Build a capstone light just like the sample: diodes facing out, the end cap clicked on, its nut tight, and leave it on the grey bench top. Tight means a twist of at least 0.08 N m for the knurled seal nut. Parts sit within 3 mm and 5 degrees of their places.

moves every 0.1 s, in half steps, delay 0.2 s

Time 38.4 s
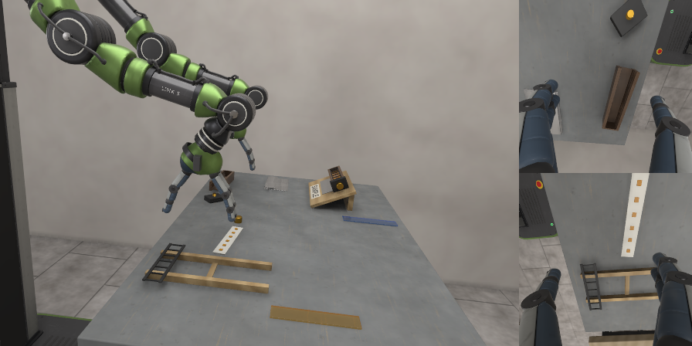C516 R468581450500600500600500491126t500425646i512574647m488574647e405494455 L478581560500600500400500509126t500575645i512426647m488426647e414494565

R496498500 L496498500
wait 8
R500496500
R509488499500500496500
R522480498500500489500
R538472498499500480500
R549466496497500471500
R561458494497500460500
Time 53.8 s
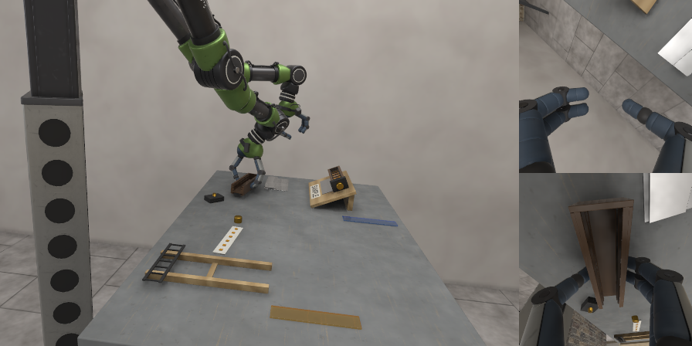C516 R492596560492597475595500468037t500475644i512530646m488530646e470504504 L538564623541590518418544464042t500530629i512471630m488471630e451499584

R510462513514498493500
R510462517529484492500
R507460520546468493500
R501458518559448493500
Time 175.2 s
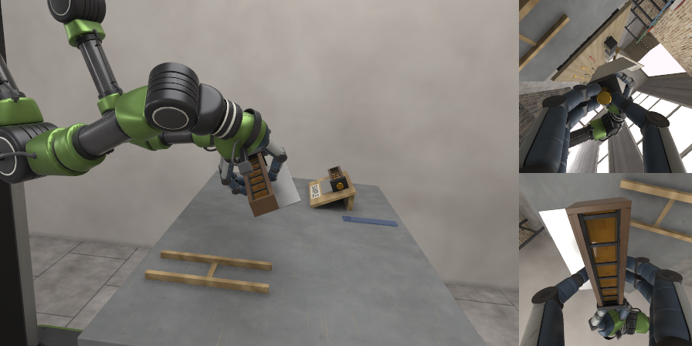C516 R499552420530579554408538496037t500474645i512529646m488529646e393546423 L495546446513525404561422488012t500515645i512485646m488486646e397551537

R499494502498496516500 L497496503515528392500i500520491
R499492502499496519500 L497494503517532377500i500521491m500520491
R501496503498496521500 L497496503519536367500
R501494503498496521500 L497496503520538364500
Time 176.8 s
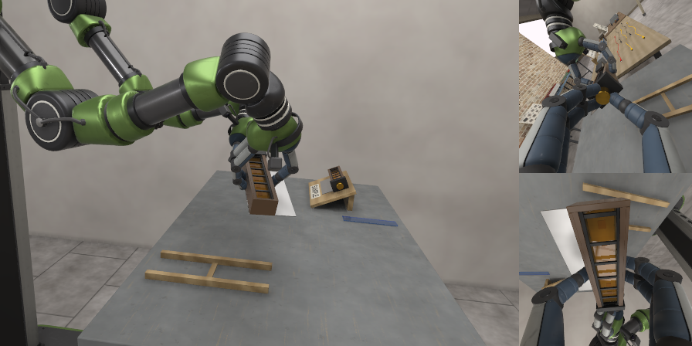C516 R500552420483586549402491482037t500474645i512529646m488529646e413529419 L495546446514524404443581512010t500513644i512485646m488487646e419535530

R502496501496496520500 L497498503522536360500
R502496501496494522500 L497498503520536359500
R502496501496496522500 L497496503520536357500
R501494503496496522500 L499496504518534358500
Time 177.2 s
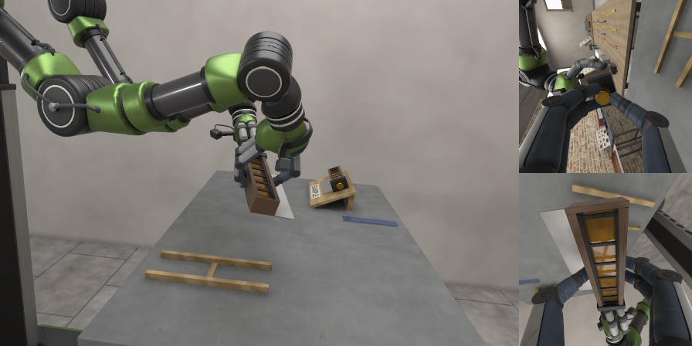C516 R500552420471583547405478479037t500474645i512529646m488529646e419523419 L495546446513525404525593528010t500513644i512485646m488487646e410542530

R501494503496496520500 L499494504516532369500
R501494503497496518500 L497496503515530381500
R499496502497498514500 L497494503513524397500
R499496502497498512500 L495496502510522411500
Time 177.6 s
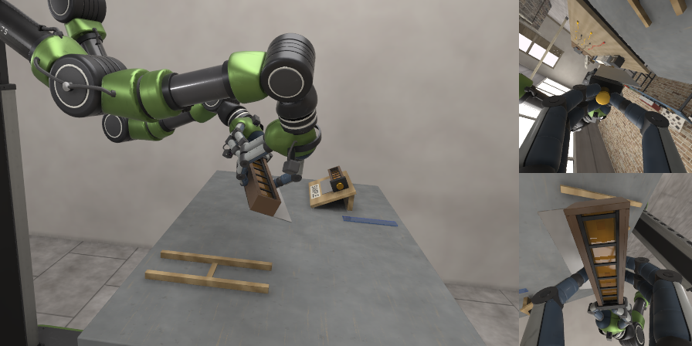C516 R500552420458580544409466476037t500474645i512529646m488529646e424514419 L495546446513526404588541523010t500513644i512485646m488487645e400549533

R499496502498498510500 L495496502506518425500
R499494502498500510500 L497496503504516435500
R499494502498500506500 L499496504502510458500t500476488i500522490
L499496504500504478500
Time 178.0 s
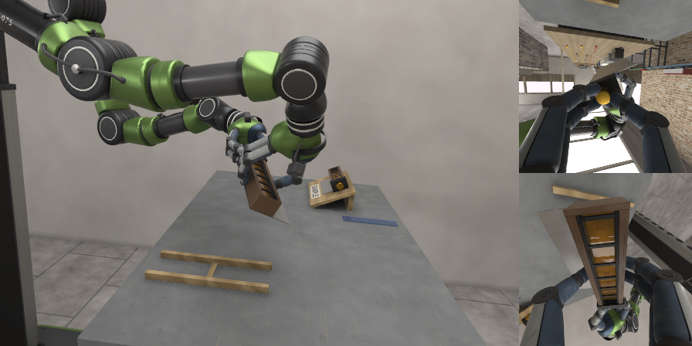C516 R500552420451577542413459474037t500474645i512528646m488529646e428507419 L495546446513527404599489510010t500513644i512485646m488487645e395552536

hold
hold
hold
L496496505t500488495i500512495m500510496
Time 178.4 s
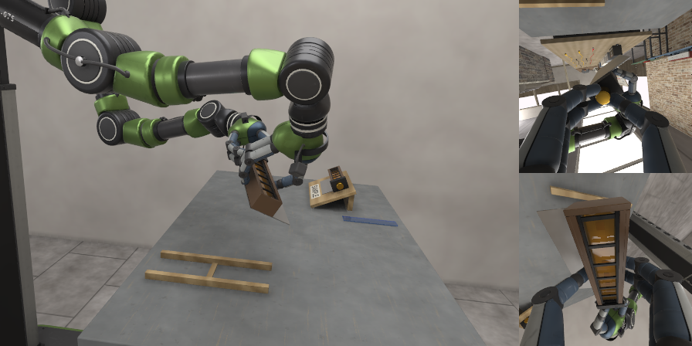C516 R500552420450576541413457475037t500474645i512528646m488529646e430504419 L496546446514526405597475507010t500513644i512485646m488487645e394552536

Lt500499500i500501500m500501500
L497494507t500501500i500499500m500499500
L496494509496500505500t500502500i500497500m500497500
R495494502501502496500 L494494509494494526500t500503499i500496499m500496499
R495494502501504492500t500528488i500477493m500475491 L494496509491488550500i500497500m500496500
R495494502503504488500 L495498507488480573500t500502499i500498500
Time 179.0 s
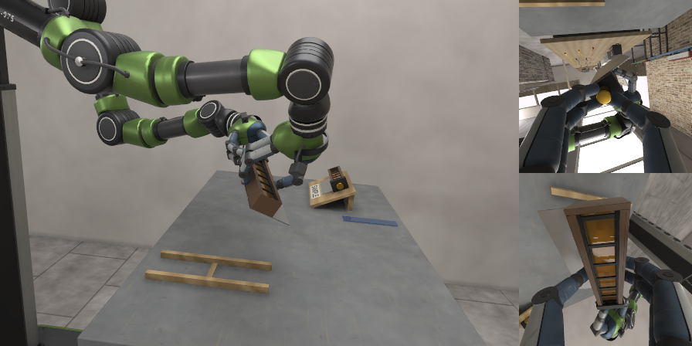C516 R500552420450576541413457475037t500474645i512528646m488528646e430504419 L496546446514526404597476507016t500517645i512483646m488485646e394552536

R495492502501504486500 L498498506487476587500
R495492502502504484500 L499498504486472606500
R493494501503506482500 L497498503483468624500
R495494502504506480500 L497498503481464634500
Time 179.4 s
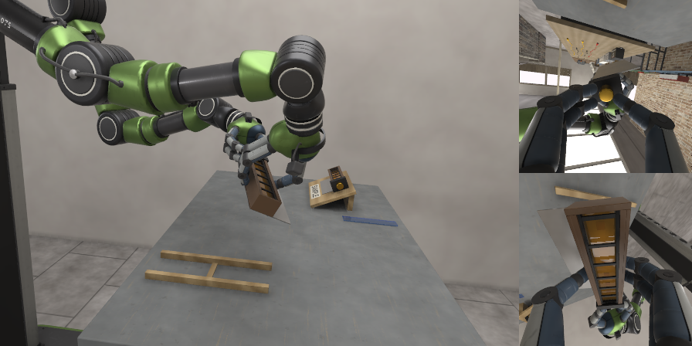C516 R500552420455579543410462476037t500474645i512528646m488528646e427510419 L495546447513525404598512517021t500520644i512480646m488482646e395552536

R494494500504506480500 L497498503481464639500
R495492502504506480500 L497498503480464641500
R493494501504506480500 L495498502480466641500
R495494502504506478500 L493498501480466641500t500501501m500498500
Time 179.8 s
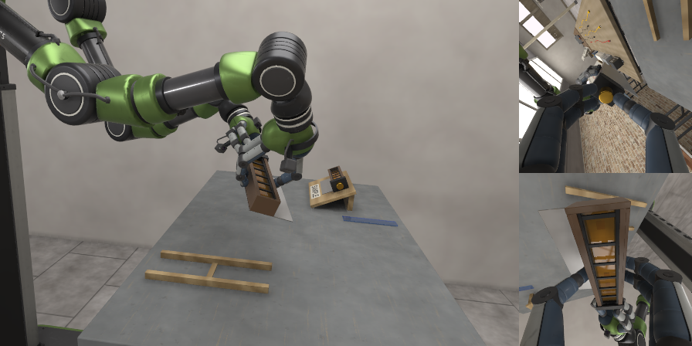C516 R500552420466583545406473479037t500474645i512528646m488528646e422518419 L495546447514524404557577528022t500520644i512480646m488482646e403547532

R495494502504506478500 L495496502480466641500t500502501i500499500
R495494502504506478500 L494494504480466641500t500502501m500498500
R493494501504504478500 L495494502480466641500m500498501
R493494501504504478500 L495494502478466640500t500501501
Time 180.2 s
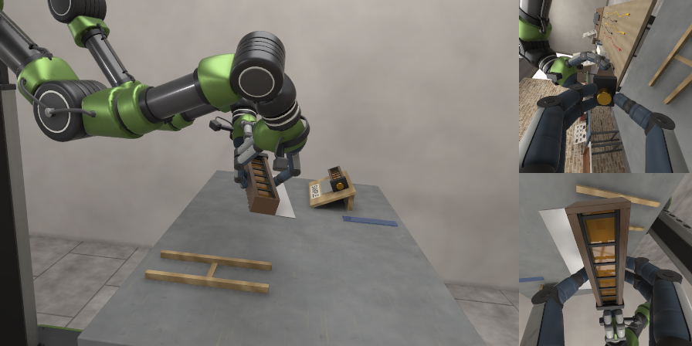C516 R500552420479585548403486482037t500474645i512528646m488528646e416526419 L495546447515524404475595520023t500521644i512480646m488481646e414540530

R495492502504504478500 L495496502478466640500
R495494502504506480500 L497496503478466640500
R495494502504506480500 L499496504478464640500
R493494501503506477500 L499494504478464640500
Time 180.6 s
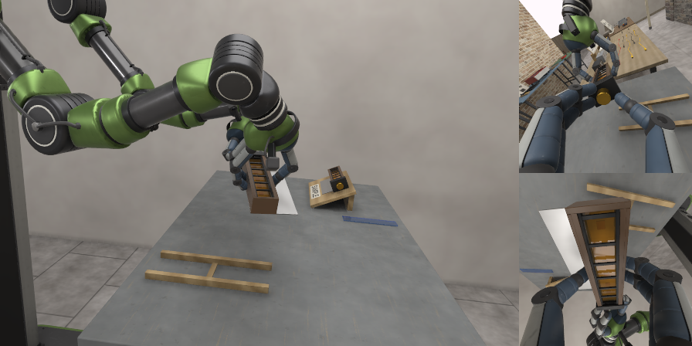C516 R500552420491586550401499484037t500474645i512528646m488528646e411532419 L494546447515525404411545498026t500522645i512479646m488479647e421534531

R494494500503506477500 L499496504478464640500
R493494501504506478500 L499496504477464639500
R495494502504506478500 L499498504477462639500
R495494502504506478500 L499498504477462639500
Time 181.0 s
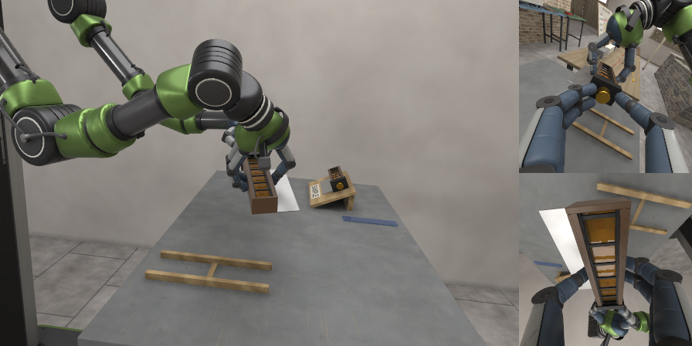C516 R499552420504585552401512488037t500474645i512529646m488528646e405537420 L495545447514526404410463477026t500522646i512479646m488479647e420535533

R495496502503506477500 L499498504478462640500
R494496500503506477500 L499498504479462638500
R493496501504504480500 L497498503479462634500
R493494501503504482500 L497500503480466621500
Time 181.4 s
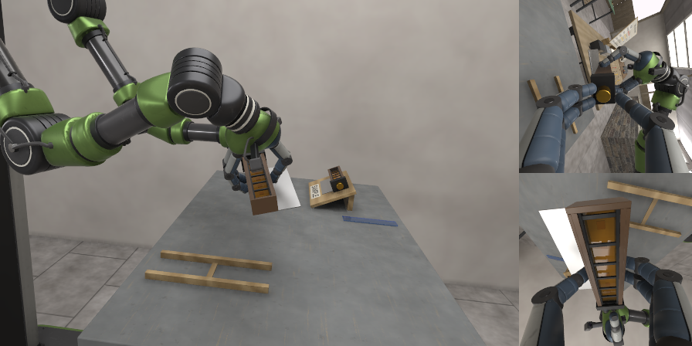C516 R499552420517583553403525492037t500474645i512529646m488528646e399542421 L495545447513526404474408471026t500522646i512479646m488479647e411543535

R495494502502504484500 L497500503483468607500
R497494503502504484500 L499500504487472592500
R497496501503504486500 L499496504489476577500
L499494504491484550500
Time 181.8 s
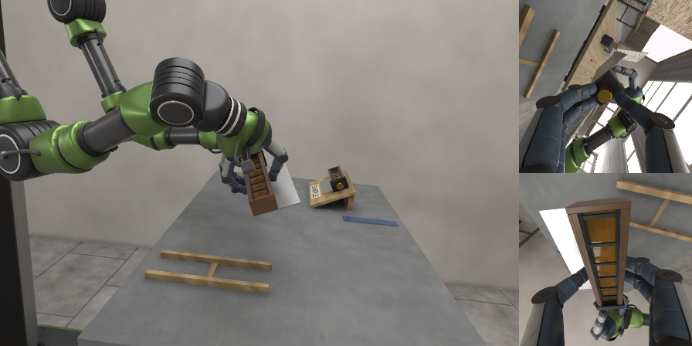C516 R499551420527580554407536495037t500474645i512529646m488529646e394546423 L495546447512525404549414483026t500522646i512479646m488479647e399550537

L497494503494492526500
hold
L499498504
hold
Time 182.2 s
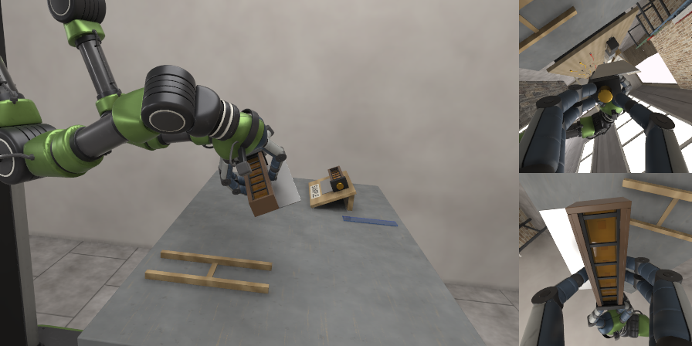C516 R499552420533577554409541497037t500474645i512529646m488529646e391547423 L495545447513525404577436494026t500522646i512479646m488479647e395552537

hold
L498498499500498500500
L500500496t500495500i500503501m500505500
L500500494i500504501
Lt500495500i500504500m500506500
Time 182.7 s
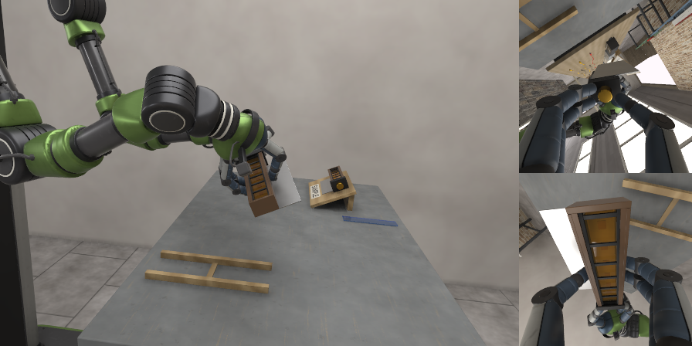C516 R499552420533577554409541497037t500474645i512529646m488529646e391547423 L495545447514525404578437495026t500522646i512479646m488479647e395552537

L498498499501500498500t500495500i500506500m500505500
L497500501501500496500t500496499i500504499m500503499
R497494503499498502500 L495498502504504480500t500486494i500510496m500511496
R497494503498498506500 L495498502506510459500t500479489i500516493m500517492
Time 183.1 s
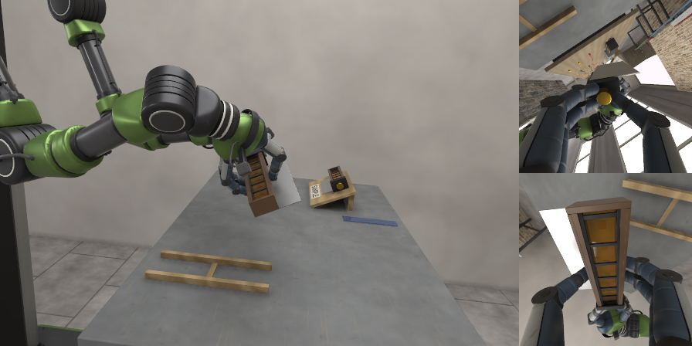C516 R499552420533577554409541497037t500474645i512529646m488529646e391547423 L496546446514525404578437495016t500517646i512483647m488484647e396552537

R499494504499498508500 L497496503509516439500t500483492i500513495m500514494
R499492502498498510500 L499496504510520426500t500486494i500510496m500512495
R501492503499498513500 L499496504513522413500t500485493i500512495m500514494
R499492502498496516500 L497496503514526400500
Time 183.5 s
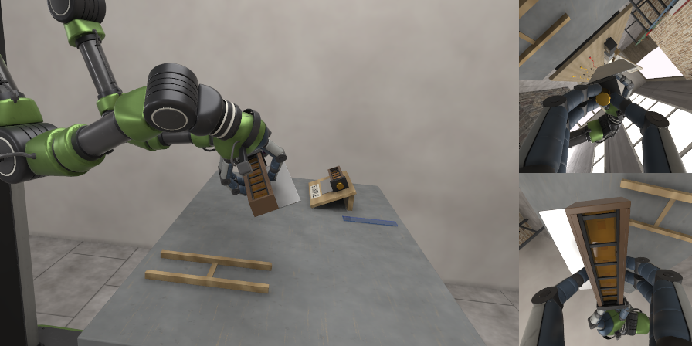C516 R499552420530579554408538496037t500474645i512529646m488529646e393546423 L495546446514526404564424489011t500514644i512486646m488485646e397551537

R500494500497496518500 L497496503517530386500
R499492502497496518500 L497496503518534374500t500484493
R499494502496496520500 L495496502521536366500t500481491i500515494m500517493
R501494503496494520500 L494496504522538360500t500479489i500517493m500519492
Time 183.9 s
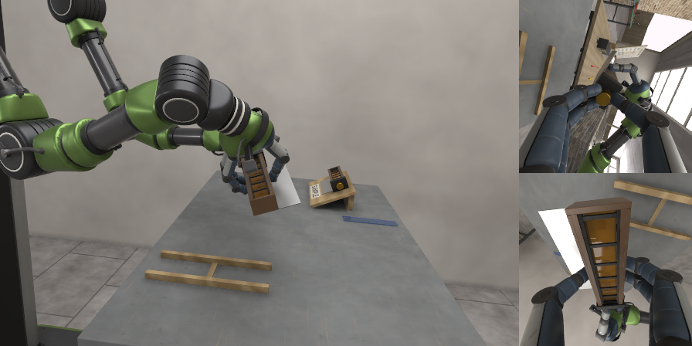C516 R499552420522582554405530493037t500474645i512529646m488529646e397544422 L495546446515526404511404476011t500514644i512486646m488485646e404547536

R500494500497494523500 L494498504522538358500t500477487i500519491m500521490
R500494500497494523500 L494498504524540359500t500477488
R500494500496494522500 L494500504524540359500
R499494502496494520500 L496498505526538360500t500477488i500520491m500522490
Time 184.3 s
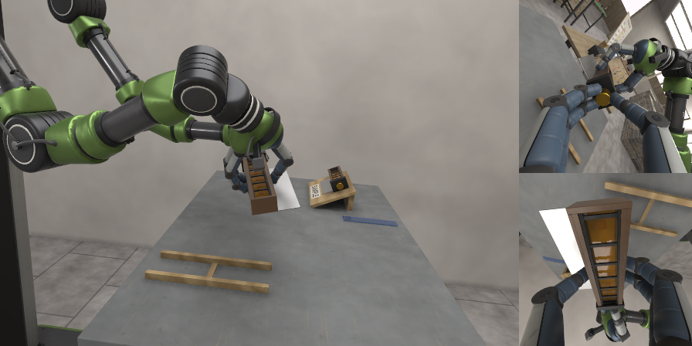C516 R499552420510585552402518490037t500474645i512529646m488529646e402539421 L495546445516524404434431471010t500513644i512486646m488485646e416539533

R499494502496494520500 L496500505525536361500
R499494502496494520500 L498498506524536365500
R499494502496496520500 L498498506523534373500
R500494500497496518500 L499498504520532381500
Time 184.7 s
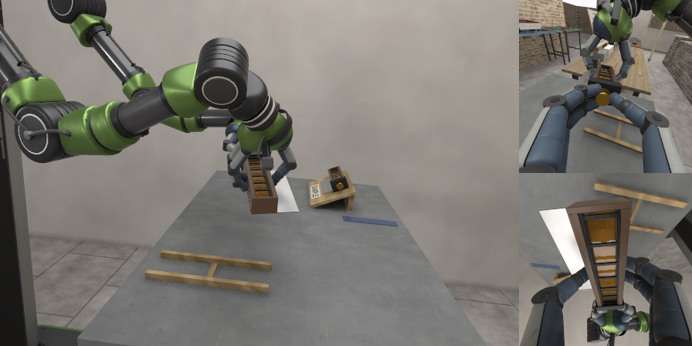C516 R500552420497586551401505486037t500474645i512529646m488529646e408534420 L495546445515524404401508486010t500513644i512486645m488485646e422533531

R500494500498496516500 L499500504519530389500t500479489i500517492m500520490
R497494501496496516500 L499498504518528395500t500484492i500514494m500517492
R497494501497496514500 L498498506517524403500t500481491i500516493m500519491
R497494501497496514500 L498496506515522409500t500478489i500519492m500521490
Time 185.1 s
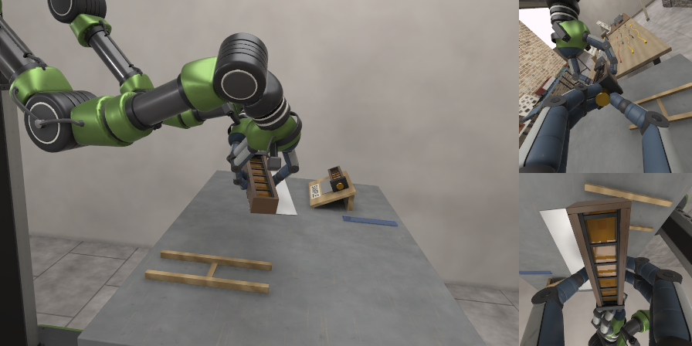C516 R500552420486586550402493484037t500474645i512529646m488529646e413529419 L495547445514524404432572508010t500513644i512486645m488485646e419535530

R499494502497496512500 L498498506512520416500t500476487i500520491m500522489
R499496502497496512500 L499498504512520421500
R500496500498496510500 L499498504510518426500
R500496500498498510500 L499496504510518433500
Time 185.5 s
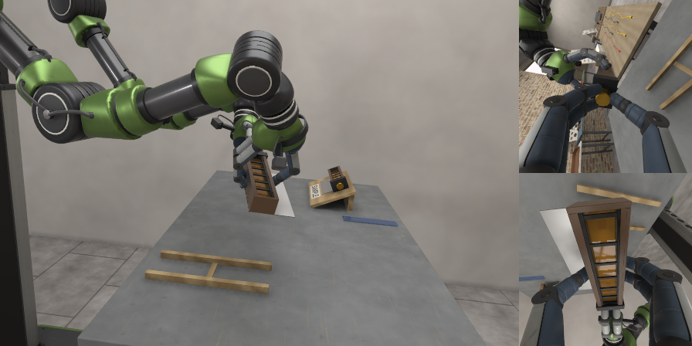C516 R500552420477585548403485481037t500474645i512529646m488529646e416525419 L495547445514525404482596523010t500513644i512487645m488486646e414539529

R498494499499498508500 L497496503508516436500
R497494501499498508500 L497496503509514441500
R497496501499498508500 L496498505507512445500
R499494502499498508500 L498496506507512451500
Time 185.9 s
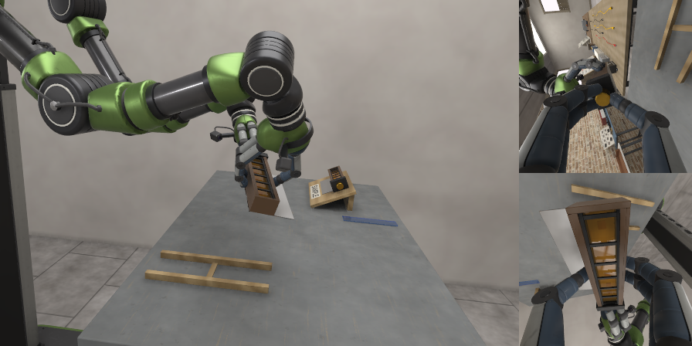C516 R500552420471584547404478480037t500474645i512529646m488529646e419522419 L496547445514526404525593528010t500513644i512487645m488486646e409543530

L498496506503508467500
hold
hold
hold
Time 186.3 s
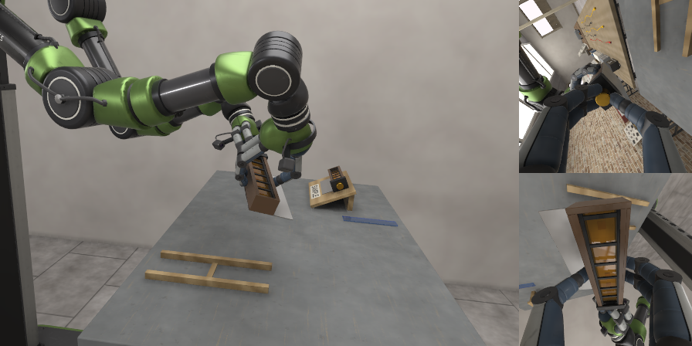C516 R500552420467582546406474479037t500474645i512529646m488529646e421519419 L496547446514526405552580530010t500513644i512487646m488486645e405546531

R498496499499500502500 L497496503500504483500
R498496499498500506500 L497496503503510467500
R497496501497498507500 L497496503505512455500
R497494501497498507500 L497496503506512453500
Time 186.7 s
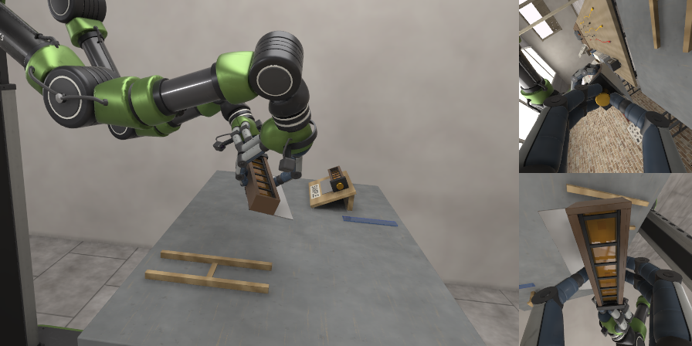C516 R500552420466582546406474479037t500474645i512529646m488529646e421519419 L496547446515526404556578529010t500513644i512487646m488486646e404546531

R499494502500498506500 L496496505505510455500
R500496500500498506500 L497496503504510457500
R498496499500500506500 L497496503504510458500
R498494499498500506500 L497496503504510463500t500476488i500522490m500520491
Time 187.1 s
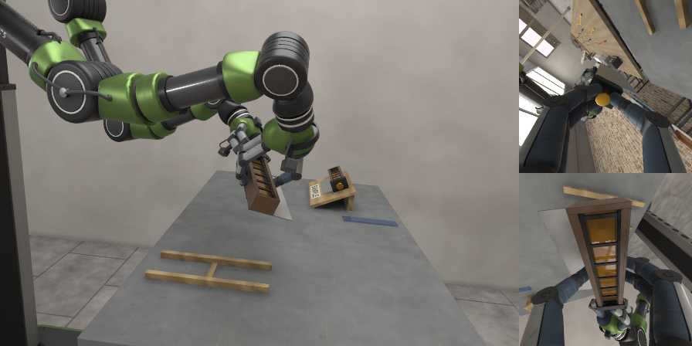C516 R500552420463581544407470478037t500474645i512529646m488529646e423516419 L496547446515526405576559528010t500513644i512486646m488487645e401549532

R497494501498500506500 L496496505501508475500
Li500523489
hold
L497498503499500497500i500524488m500516492
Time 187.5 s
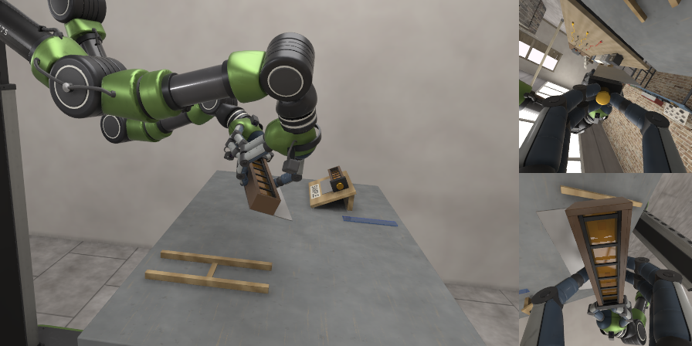C516 R500552420460581544408467477037t500474645i512529646m488529647e424514419 L496547445515526405588542525010t500513644i512485646m488488645e398550533

hold
hold
L496496505t500482491i500519491m500512494
Lt500494498i500507498m500504499
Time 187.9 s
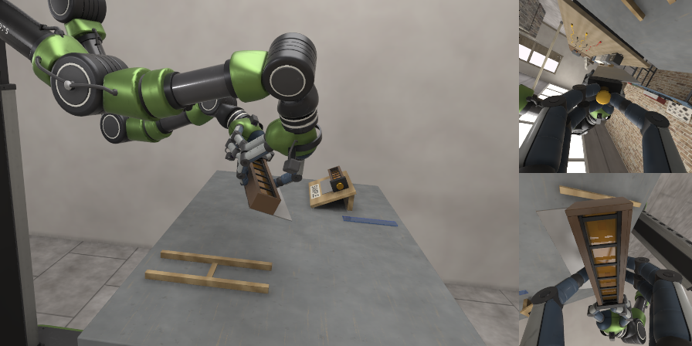C516 R500552420459580543409466477037t500474645i512529646m488529647e425514419 L496547446515526405589538524009t500513644i512484646m488490645e398550533

L495496507t500501500i500499500m500499500
L495496507t500502500i500498500m500498500
L494496509t500503500i500497500m500497500
L495494513t500503500i500497500m500496500
R497494501 L494492521t500512501i500491500m500486501
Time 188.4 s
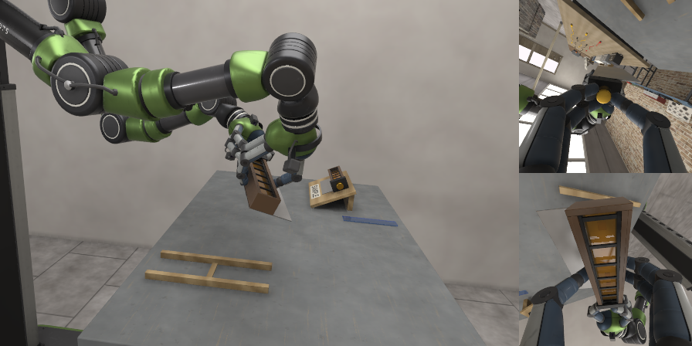C516 R500552420459580543409466477037t500474645i512529646m488529647e425514419 L496547446515526405590537524014t500516644i512482647m488488646e398550534

L493490529i500492500m500484501
L491488538t500508501m500489501
L491488539m500496500
L493490529
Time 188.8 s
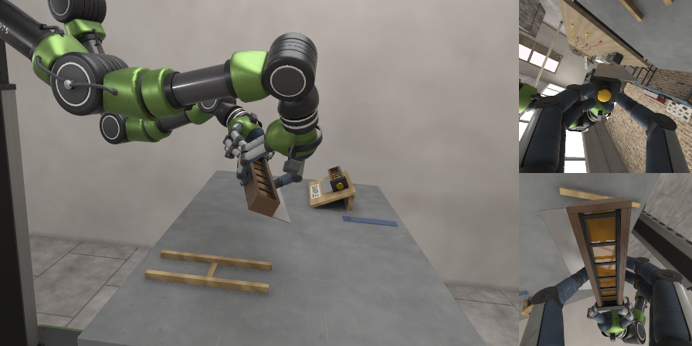C516 R500552420459580543409465477037t500474645i512529646m488529646e425513419 L495546449515525404589538524032t500525645i512475647m488477646e397551535

hold
hold
hold
hold
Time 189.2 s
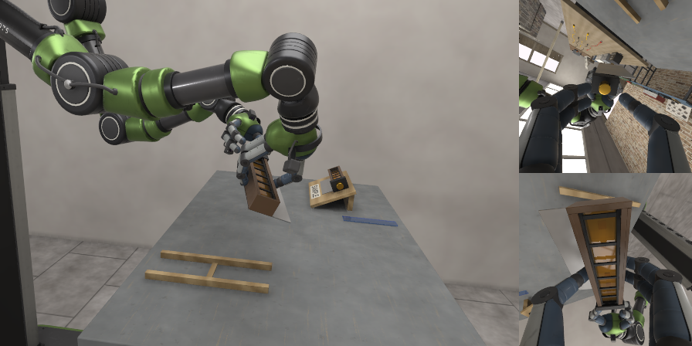C516 R500552420459580543409465477037t500474645i512529646m488529646e425513419 L494545454515525404589538524038t500528646i512473647m488473646e396552537

hold
R497508518500496496500 L504496517
R498524538499490491500 L510496530500498500500
R501546567498482484500 L519496549500494500500
R502562591494472476500 L526498564500490500500
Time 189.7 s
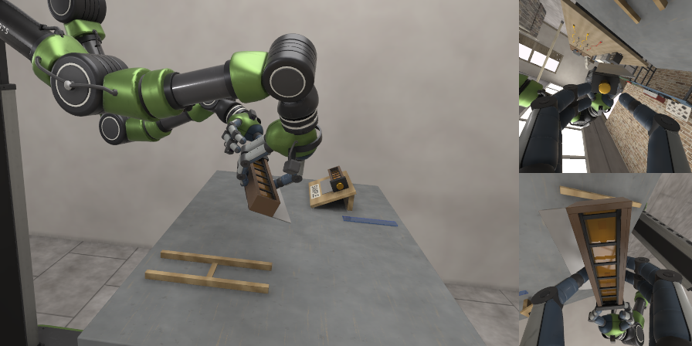C516 R500553421459581543409467477037t500474645i512529646m488529646e425514419 L495545455515525404589538524038t500528646i512473647m488473646e396552537

R504576614494462467500 L536498583498484499500
R504586631492454460500 L541498596498480499500
R503592637492452456500 L546498607500476500500
R502596634493454458500 L549498610500474500500
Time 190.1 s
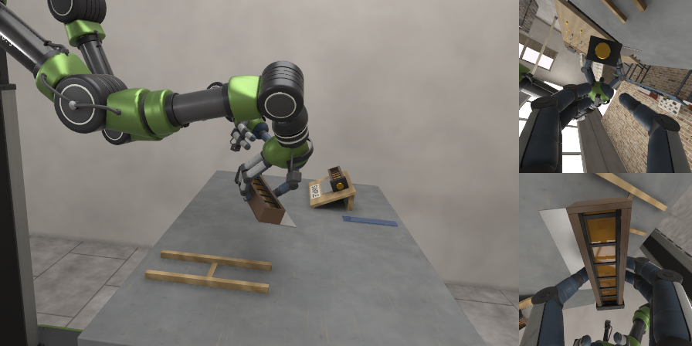C516 R501565436465587534410479461037t500474645i512529646m488529646e421522427 L500545466521525406588538530038t500528646i512473647m488473646e396552540

R502600619496464468500 L550498613500472500500
R504600598497476480500 L549498610500472500500
R503590568 L545498602500476500500
R501578541500496496500 L541498592500480500500
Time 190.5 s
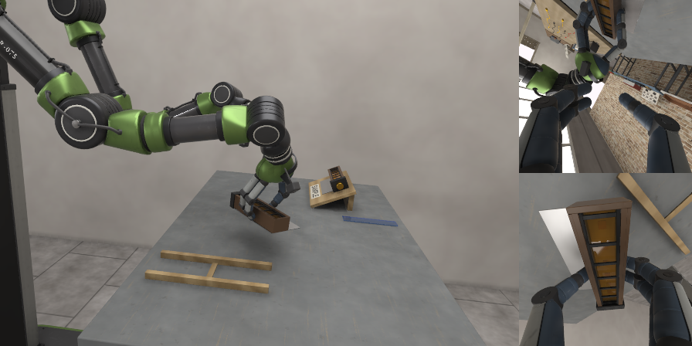C516 R503583458478595522420496440037t500474645i512529646m488529646e414533439 L510544485535525410582538543038t500528646i512473647m488473646e396553545

R498554516 L536498577500486500500
R498534506 L529498563500490500500
R498516499 L521498549
R496508499 L515496538
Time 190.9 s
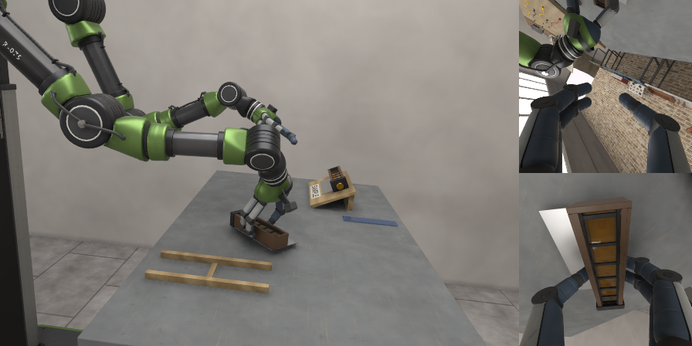C516 R503596465480596521422497437037t500474645i512529646m488529646e414533444 L517545500545525414577539551038t500528646i512473647m488473646e397553549

R496502499 L508496523
hold
hold
hold
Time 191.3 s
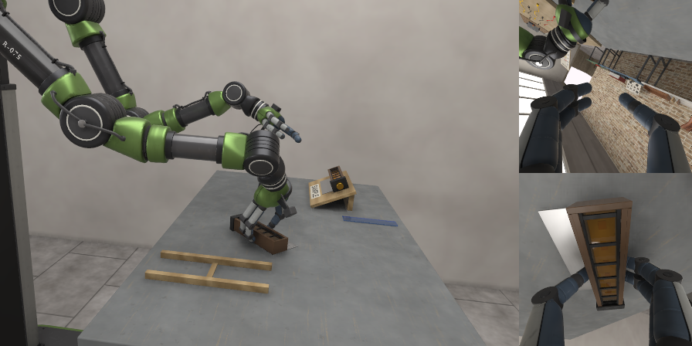C516 R503599465480596521422498437037t500474645i512529646m488529646e414533444 L520544507546525415576539552038t500528646i512473647m488473646e399552551

hold
hold
L497500497
L498500495
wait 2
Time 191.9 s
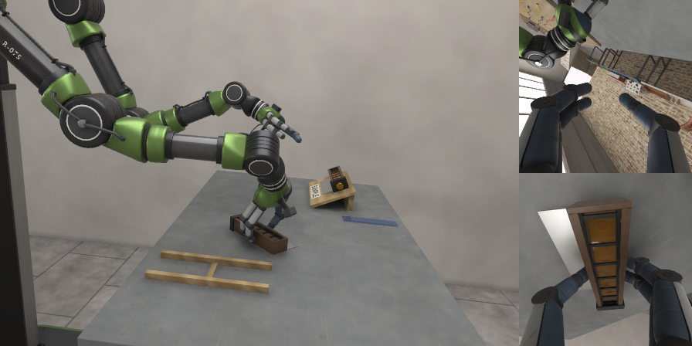C516 R503599465480596521422498437037t500474645i512529646m488529646e414533444 L520544506546525415576539552038t500528646i512473647m488473646e399552551

hold
R497500501t500521493i500482496m500480494
R497498501t500507498i500494499m500493498
R497496501t500499500i500501500m500501500
Rt500498500i500502500m500502500
R497494501t500497500i500503500m500503500
Rt500496500i500504500m500504500
R496488499t500486500i500512500m500511500
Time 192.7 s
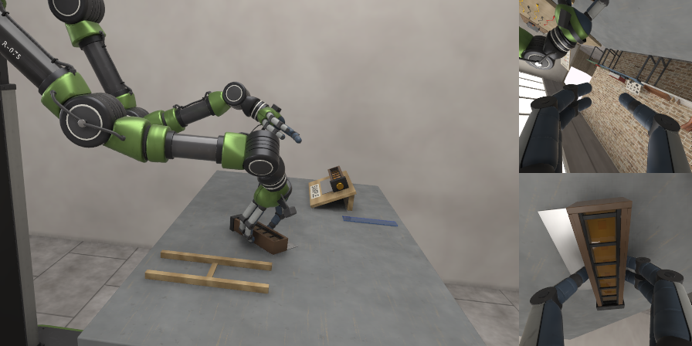C516 R503598465480596521422498437042t500472645i512531646m488531647e414533444 L520545506546525415576539552038t500528646i512473647m488473646e399552551

R496482499i500510500m500509500
R496462499i500506500
R498442499
R498416499t500499501
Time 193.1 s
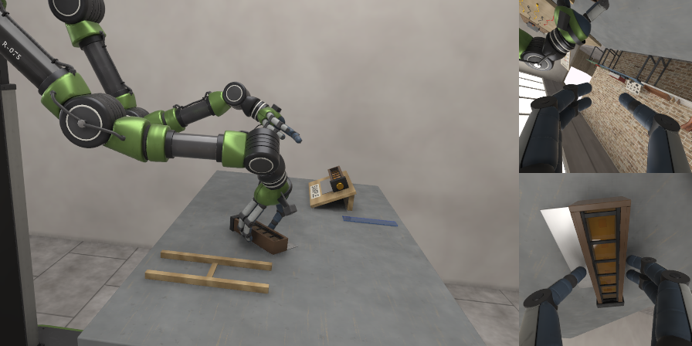C516 R503597465481596521422498437061t500461645i512540647m488539647e414533444 L521545506546525415576539552038t500528646i512473647m488473646e399552551

R497400501
R497392501
R497396501500500500500
R498414499
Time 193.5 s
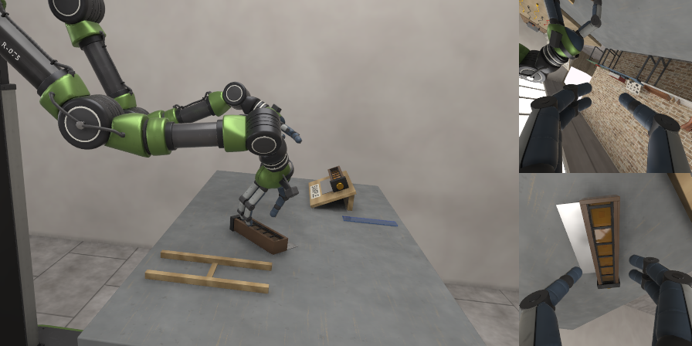C516 R503587465481596521422498437067t500458645i512541646m488541647e413534444 L521545506546525415576539552038t500528646i512473647m488473646e399552551

R496438499
R496464499
hold
hold
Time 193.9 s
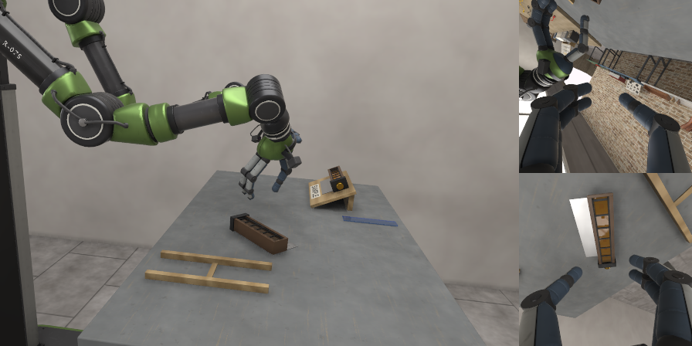C516 R503570465481596521422498437066t500458646i512541646m488541647e415532444 L520545506546525415576539552038t500528646i512473647m488473646e399552551

hold
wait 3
R499498497
hold
hold
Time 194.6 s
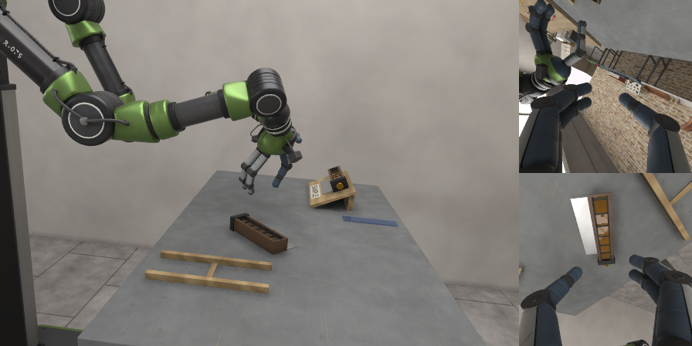C516 R503568465481596521422498437066t500458646i512541646m488541647e415532444 L520545506546525415576539552038t500528646i512473647m488473646e399552551

hold
hold
hold
hold
